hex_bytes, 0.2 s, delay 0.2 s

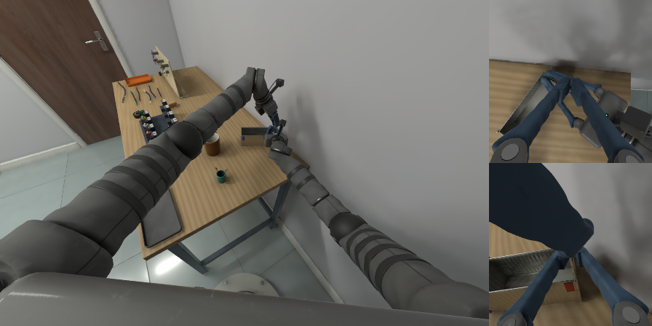R 144 528 694, 2 26 97, 100 0 -2, 1. L 150 457 645, 46 85 24, 45 0 -89, 1. Camera 604, 0 76 66, 100 0 0

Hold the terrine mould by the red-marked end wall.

800800800800800800FFF7F1800817800800800FFF
